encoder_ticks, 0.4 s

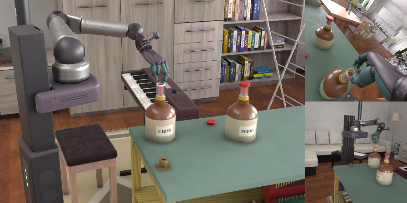R joints -77 83 -87 115 52 52 53, 465 -6 286, 6 -12 -99, 21 -97 13, 33, tips 15 23 124, 24 71 125, 6 71 125, -10 40 66, -21 39 60. Torso joints 845. Base. Camera -495 -1529 927, 48 79 -38, 86 -52 0
1173,2991,1053,3360,2637,2637,2653,33,15,23,124,24,71,125,6,71,125,-10,40,66,-21,39,60,845,0,0,2048

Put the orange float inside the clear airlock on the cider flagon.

1124,3068,1044,3367,2620,2629,2723,33,15,22,124,24,71,125,6,71,125,-10,40,66,-21,39,59,846,0,0,2048
